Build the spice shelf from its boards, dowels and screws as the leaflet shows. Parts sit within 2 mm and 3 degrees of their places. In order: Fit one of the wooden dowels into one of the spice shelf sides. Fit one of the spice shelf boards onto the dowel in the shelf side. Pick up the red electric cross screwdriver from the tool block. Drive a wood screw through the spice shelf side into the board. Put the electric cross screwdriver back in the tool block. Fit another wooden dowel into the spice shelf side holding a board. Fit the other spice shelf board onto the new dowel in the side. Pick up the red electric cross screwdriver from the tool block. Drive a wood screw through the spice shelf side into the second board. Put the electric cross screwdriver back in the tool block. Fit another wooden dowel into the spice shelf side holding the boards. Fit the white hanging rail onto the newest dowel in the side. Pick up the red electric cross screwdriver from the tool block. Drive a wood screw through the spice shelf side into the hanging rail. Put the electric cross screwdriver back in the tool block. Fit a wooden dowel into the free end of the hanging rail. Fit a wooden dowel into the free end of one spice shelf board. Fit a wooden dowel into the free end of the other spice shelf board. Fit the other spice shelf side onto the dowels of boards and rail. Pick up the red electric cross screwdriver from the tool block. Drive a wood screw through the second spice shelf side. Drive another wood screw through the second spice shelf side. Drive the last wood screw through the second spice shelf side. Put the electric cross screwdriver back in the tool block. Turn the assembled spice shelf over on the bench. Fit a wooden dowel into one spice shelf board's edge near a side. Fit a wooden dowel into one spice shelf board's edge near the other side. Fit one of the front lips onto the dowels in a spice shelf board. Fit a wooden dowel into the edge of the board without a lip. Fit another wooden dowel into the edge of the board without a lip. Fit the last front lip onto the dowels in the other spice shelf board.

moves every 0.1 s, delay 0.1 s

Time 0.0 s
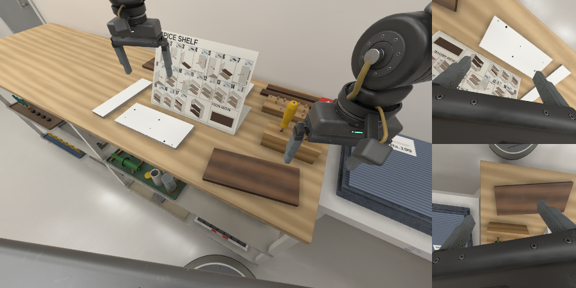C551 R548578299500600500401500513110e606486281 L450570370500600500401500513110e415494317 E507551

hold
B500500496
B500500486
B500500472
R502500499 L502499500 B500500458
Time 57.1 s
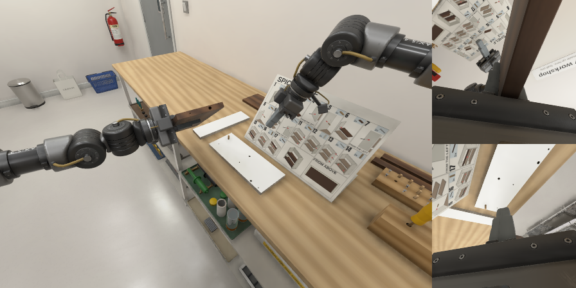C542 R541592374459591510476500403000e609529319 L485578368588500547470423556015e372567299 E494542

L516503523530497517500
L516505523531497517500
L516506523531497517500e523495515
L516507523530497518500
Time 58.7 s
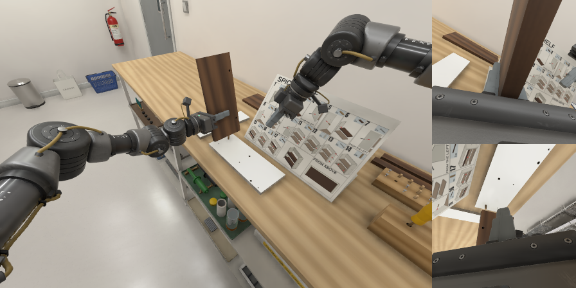C542 R541591374459591510476500403000e609529318 L509598403581500558557479421015e418570319 E494542

L502512503513499510500
L500504501506499505500e503505500
Le498504499
hold
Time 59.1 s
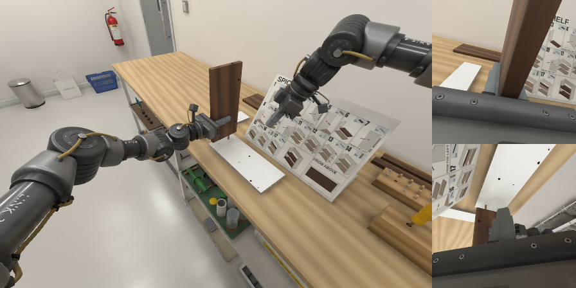C542 R541592374459591510476500403000e609529318 L510603405580501560560500420015e420573319 E494542

L500500499
hold
L501499499501500500500
L500499499
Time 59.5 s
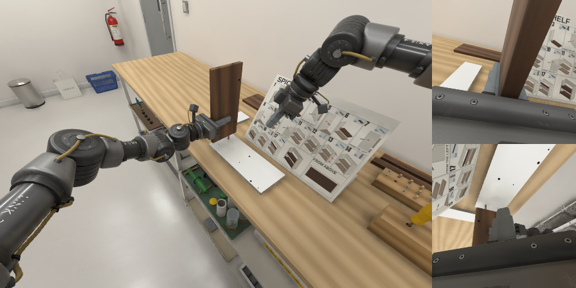C542 R541592374459591510476500403000e609529319 L510603405580501560560499420015e420573319 E494542

L500500499
L500501499
L501502499
L501504499
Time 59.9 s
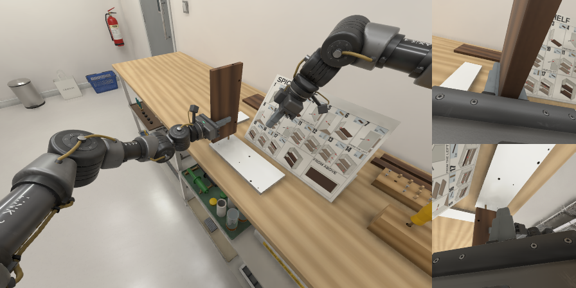C542 R541592374459591510476500403000e609529319 L510604405580501560560500420015e420574319 E494542

L500505499
L499506499501500500500
L499507499
L500507500
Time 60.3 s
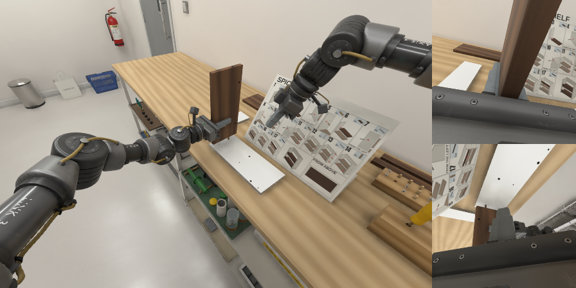C542 R541592374459591510476500403000e609529319 L510605405580500560560500420015e421576319 E494542

hold
hold
L501505500
L501506500
L500508500
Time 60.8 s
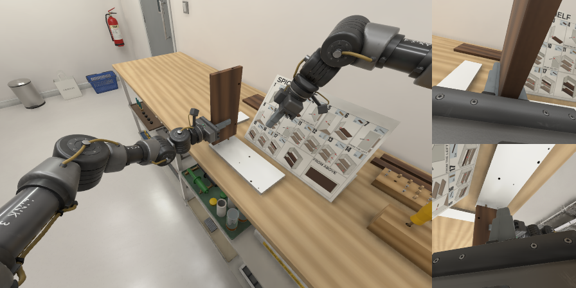C542 R541592374459591510476500403000e609529319 L510606405580500560560501420015e421577319 E494542

L501510500
hold
L501509500
hold
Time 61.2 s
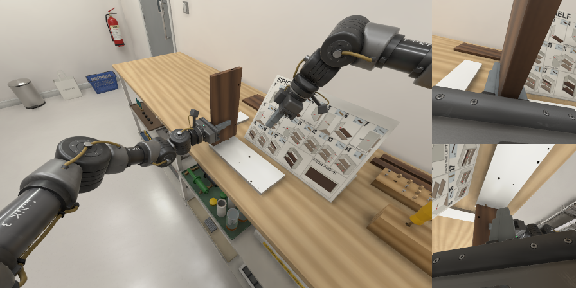C542 R542591375459591510476500403000e609529319 L510607405580499560560501420015e422578319 E494542

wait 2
L501506500
L501505500
L500504500
L500503499499500501517
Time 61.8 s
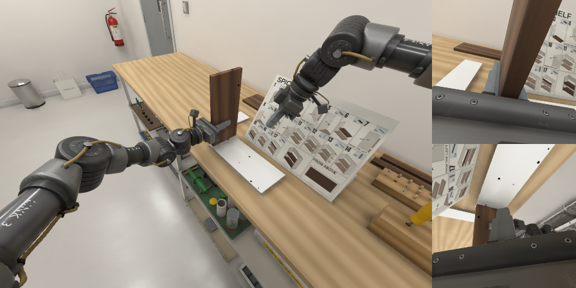C542 R542592374459591510476500403000e609529319 L510607405580500560560501420015e421577319 E494542

hold
hold
hold
hold
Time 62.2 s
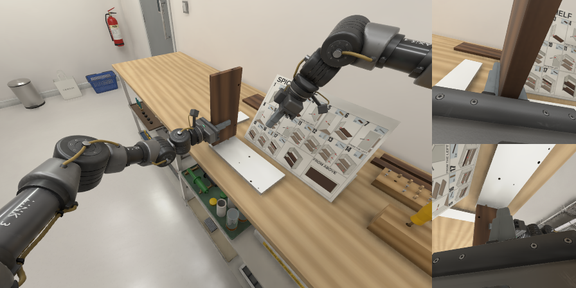C542 R541592374459591510476500403000e609529319 L510607405580500560560500420016e421577319 E494542

L500501500
L499500500
L497499498
L493499494
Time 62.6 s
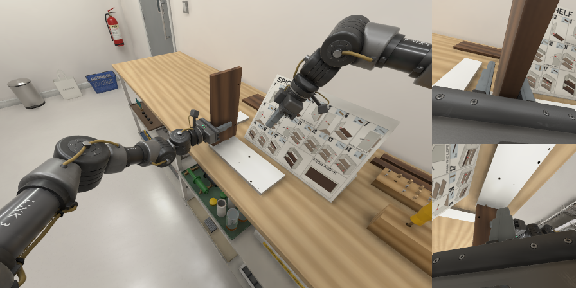C542 R541592374459591510476500403000e609529319 L510608404580501560560500420032e420577319 E494542

L484499488
L474500481
L465500475
L463500473e460488492
